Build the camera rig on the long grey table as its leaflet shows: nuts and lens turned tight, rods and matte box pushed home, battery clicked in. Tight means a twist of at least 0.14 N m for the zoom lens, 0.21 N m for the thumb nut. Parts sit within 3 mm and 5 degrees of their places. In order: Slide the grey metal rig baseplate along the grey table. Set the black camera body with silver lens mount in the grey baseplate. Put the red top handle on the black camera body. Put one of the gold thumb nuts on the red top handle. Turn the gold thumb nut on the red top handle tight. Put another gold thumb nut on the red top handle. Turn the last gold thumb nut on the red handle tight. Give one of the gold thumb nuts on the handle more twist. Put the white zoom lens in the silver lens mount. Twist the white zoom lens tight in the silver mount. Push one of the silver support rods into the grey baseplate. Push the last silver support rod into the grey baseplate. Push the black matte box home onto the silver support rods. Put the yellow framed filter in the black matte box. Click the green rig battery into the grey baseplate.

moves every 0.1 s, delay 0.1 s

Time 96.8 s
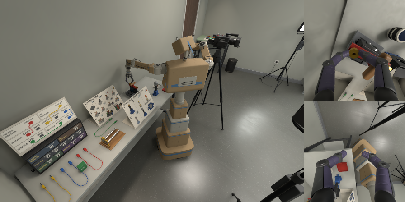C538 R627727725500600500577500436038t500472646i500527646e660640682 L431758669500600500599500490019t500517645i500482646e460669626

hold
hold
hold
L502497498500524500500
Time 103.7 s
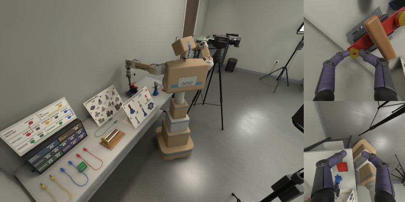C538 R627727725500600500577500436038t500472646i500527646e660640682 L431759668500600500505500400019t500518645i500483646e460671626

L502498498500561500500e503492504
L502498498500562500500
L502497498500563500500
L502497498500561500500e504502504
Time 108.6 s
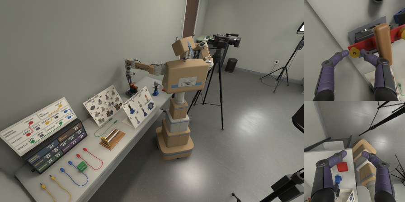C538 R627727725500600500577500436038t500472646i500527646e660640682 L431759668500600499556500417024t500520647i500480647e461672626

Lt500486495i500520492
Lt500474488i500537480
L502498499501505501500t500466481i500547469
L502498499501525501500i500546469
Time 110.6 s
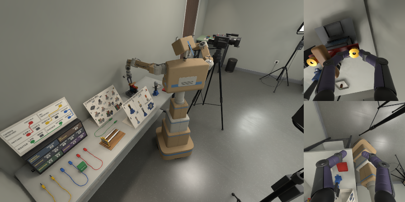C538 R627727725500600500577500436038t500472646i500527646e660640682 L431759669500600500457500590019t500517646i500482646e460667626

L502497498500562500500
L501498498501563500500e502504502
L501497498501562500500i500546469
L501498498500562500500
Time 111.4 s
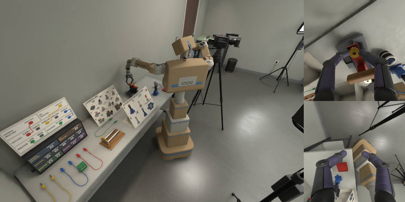C538 R627727725500600500577500436038t500472646i500527646e660640682 L431759668500600500589500546021t500519646i500482647e460665626

L502498499t500504500i500496500
hold
hold
L502496498500476500500i500498500
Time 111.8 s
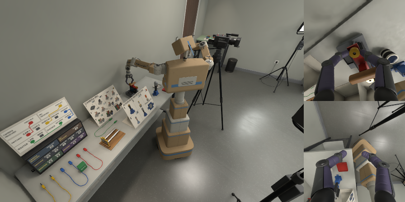C538 R627727724500600500577500436038t500472646i500527646e660640682 L431759668500600500589500545029t500523646i500478647e460665626

L502494498500451500500t500501500
L502494498500439500500
L502495498500438500500
L502497498499437500500
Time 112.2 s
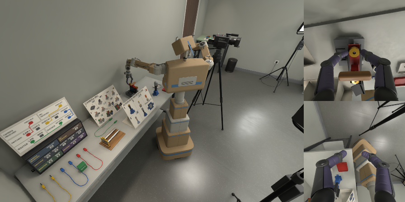C538 R627727724500600500577500436038t500472646i500527646e660640682 L431758669500600501543499590031t500524646i500476647e460667625

L502498498499439500500
L503498498500439500500
L503498498500438500500
L502498497500437500500e503504505
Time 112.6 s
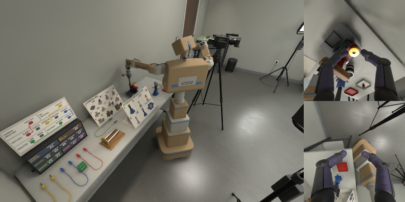C538 R627727725500600500577500436038t500472646i500527646e660640682 L431758669500600500458500591031t500524646i500476647e460670626

L503498498500439500500
L503498498500439500500e503501504
L503498498500438500500
L502498498500438500500e503500505
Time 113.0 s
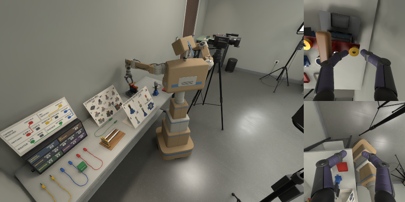C538 R627727724500600500577500436038t500472646i500527646e660640682 L431758668500600500403500526031t500524646i500476647e460671626

L503498498500437500500
L503498498500439500500e503500505
L503498497500437500500
L502498498500437500500e503499506
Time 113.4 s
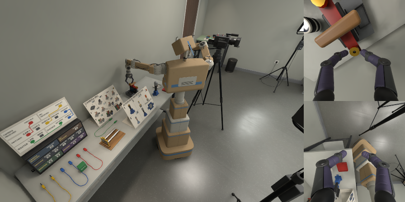C538 R627727725500600500577500436038t500472646i500527646e660640682 L431758668500600500419500442031t500524646i500476647e460671626

L502499498500438500500
L503499498500438500500e503501505
L503500497500439500500
L502501498500438500500e504503505
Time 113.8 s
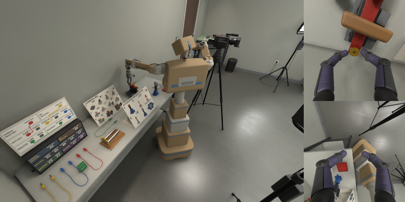C538 R627727725500600500577500436038t500472646i500527646e660640682 L431758668500600500494500400031t500524646i500476647e460671626

L502502498500442500500t500495500i500505500
L503500498500463500500
L503499498t500495500i500505500
Lt500501500i500505500
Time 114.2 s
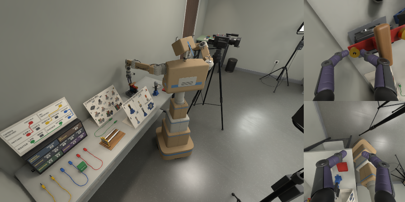C538 R627727725500600500577500436038t500472646i500527646e660640682 L431759668500600500556499417025t500521646i500480647e461672627

L503498498500500501500t500493497i500510496
Lt500479491i500528487
Lt500468483i500542473
L502498498t500466481i500545470
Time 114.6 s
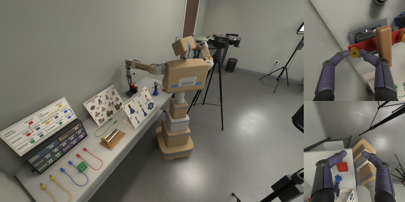C538 R627727725500600500577500436038t500472646i500527646e660640682 L431759668500600499556500417021t500519645i500482646e460672626

L502498498501504500500i500545470
L502497498501524500500
L502497498500547500500t500468482
L502498499500559500500
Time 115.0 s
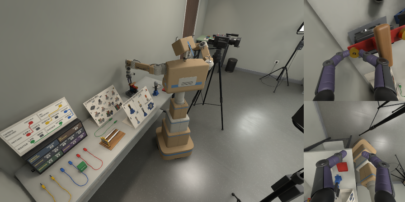C538 R627727724500600500577500436038t500472646i500527646e660640682 L431759668500600500537500407019t500518645i500482646e460671626

L502498499500561500500
L502497498500563500500
L502497498500561500500
L502498498500561500500
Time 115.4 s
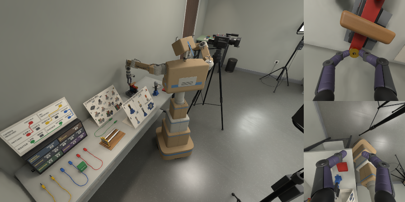C538 R627727725500600500577500436038t500472646i500527646e660640682 L431759668500600500452500412019t500518645i500482646e460669626

L503498498500562501500
L503497498500562501500e502499504
L502497498500562500500
L502498498500562500500e504505505
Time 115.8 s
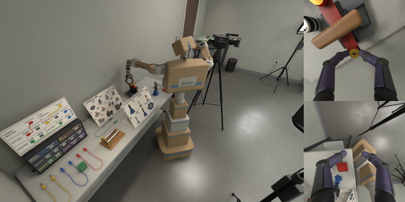C538 R627727725500600500577500436038t500472646i500527646e660640682 L431759668500600500402500480019t500518645i500482646e460667626

L502497498500562500500
L502497498500562500500e504503505
L502497498500563501500
L502497498500562501500e503503503
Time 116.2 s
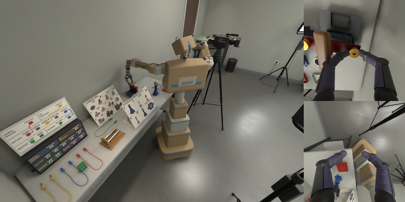C538 R627727725500600500577500436038t500472646i500527646e660640682 L431760669500600500422501562019t500518645i500482646e460668626

L502498498500563500500
L502498498500562500500e503503505
L502497498500561500500
L502497498500561500500e503502504
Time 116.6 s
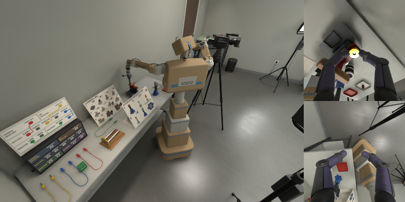C538 R627727725500600500577500436038t500472646i500527646e660640682 L431760668500600500500500600019t500518645i500482646e460668626

L502497498500561500500
L502498498501563500500
L502498498501558500500t500475488i500536480
L502497498500537500500t500491497i500514495
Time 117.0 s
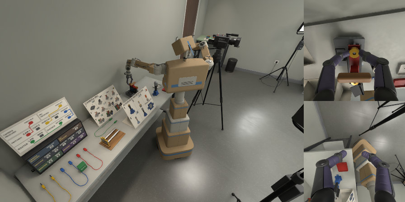C538 R627727725500600500577500436038t500472646i500527646e660640682 L431760668500600500576500565019t500518645i500482646e460666626

L502497499500517500500t500501500i500499500
L502498499t500503500i500497500
Lt500503500i500497500
hold
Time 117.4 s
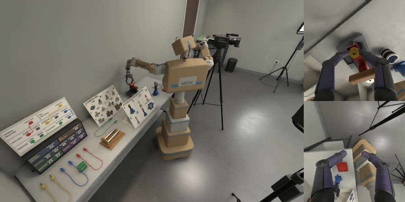C538 R627727724500600500577500436038t500472646i500527646e660640682 L431760668500600500590500545026t500521645i500479646e460665626

hold
L502496498500475500500i500499500
L502494498500451500500t500501500i500499500
L502494498500439500500t500502500i500498500
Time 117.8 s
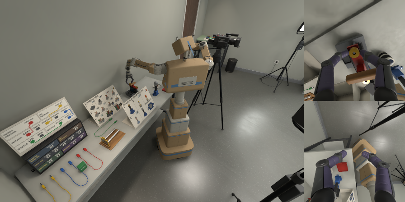C538 R627727725500600500577500436038t500472646i500527646e660640682 L431759668500600500570500571028t500522645i500478646e460666625

L502495498500438500500i500499500
L502497498500438500500
L502498498499438500500
L502498498499438500500
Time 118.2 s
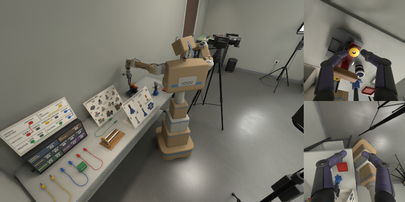C538 R627727724500600500577500436038t500472646i500527646e660640682 L431758668500600500489500599031t500524645i500477646e460669626

L503498498500439500500
L503498498500439500500e503503504
L503498497500438500500
L503497498500439500500e503501505
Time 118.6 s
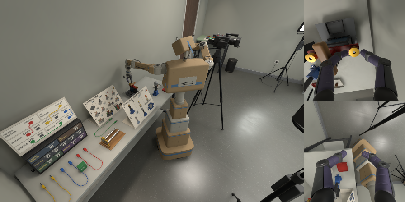C538 R627727724500600500577500436038t500472646i500527646e660640682 L431758669500600500416500555031t500524645i500477646e460671626

L502498497500439500500
L502498498500438500500e503500506
L503499498500438500500
L503498499500439500500e503500506
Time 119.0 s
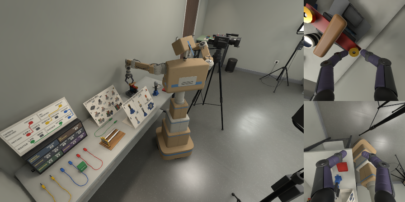C538 R627727725500600500577500436038t500472646i500527646e660640682 L431758669500600500404500471031t500524645i500477646e460671626

L503498498500439500500
L503497498500438500500e503501505
L502498497500437500500e503500504
L502500498500438500500
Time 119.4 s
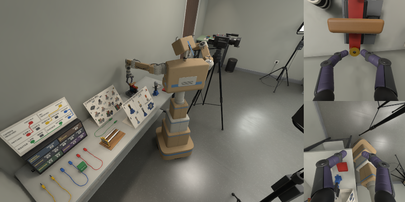C538 R627727725500600500577500436038t500472646i500527646e660640682 L431758668500600500461500408031t500524645i500477646e460671626

L502501498500438500500e505504506
L503502498500438500500
L503501498500441500500t500496500i500504500e504504505
L503500497500462500500t500491500
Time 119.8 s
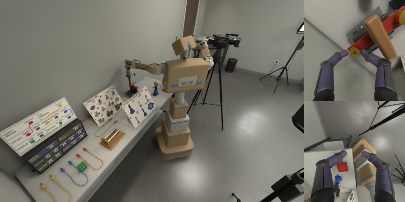C538 R627727725500600500577500436038t500472646i500527646e660640682 L431759668500600500545499411030t500523645i500477646e461672627

Lt500497500i500504500
Lt500502500i500504500
Lt500489496i500518494
Lt500475489i500535482
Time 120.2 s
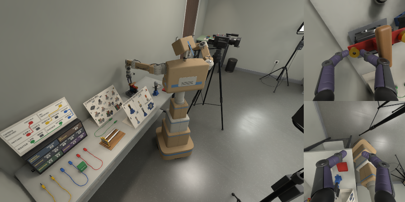C538 R627727724500600500577500436038t500472646i500527646e660640682 L431759668500600500556500417024t500521646i500481647e461672627

L503498498500504500500t500472487i500537479
L503498498500524500500t500480491i500528486
L502498498501546500500t500486494i500521491
L502498498501558500500t500484494i500523490
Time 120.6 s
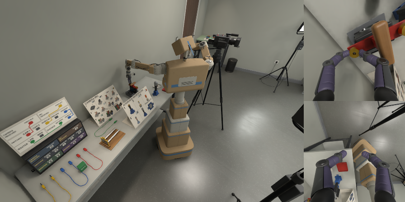C538 R627727724500600500577500436038t500472646i500527646e660640682 L431760668500600500527500404020t500519645i500482646e461672627

L503498498500562501500t500480491i500528486
L503498498500562501500t500477489i500533482
L502498498500562500500t500474487i500537479
L502498498500562500500t500471485i500540475
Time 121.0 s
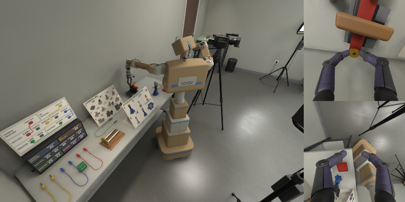C538 R627727725500600500577500436038t500472646i500527646e660640682 L431760668500600500443500418020t500518645i500482646e460669626

L502498498500561500500t500469483i500544471
L502498498500561500500e503500506
L502497498500563500500e504504506
L502498498500563501500
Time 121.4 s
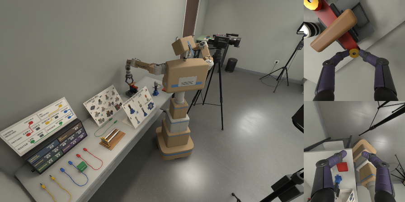C538 R627727725500600500577500436038t500472646i500527646e660640682 L431760668501600500400501491019t500518645i500482646e460668626

L502498498500563501500e503503504
L502497498500563500500
L502498498500561500500e503503505
L502498498500561500500
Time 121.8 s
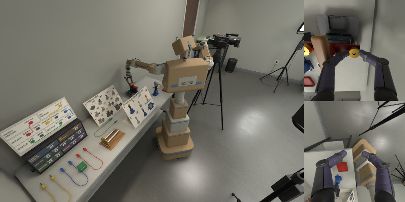C538 R627727725500600500577500436038t500472646i500527646e660640682 L431760669500600500430501571019t500518645i500482646e460668626

L502497498500562500500e503502504
L502497498500563501500e503504503
L502498498501562500500
L502498498501562500500e501501503
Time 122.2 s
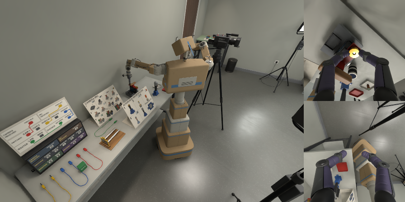C538 R627727725500600500577500436038t500472646i500527646e660639682 L431760669500600500510500599019t500518645i500482646e460668626

L502497498500561500500
L502498498500561500500
L502498498500559500500t500476488i500535480
L502497498501539500500t500492497i500513495
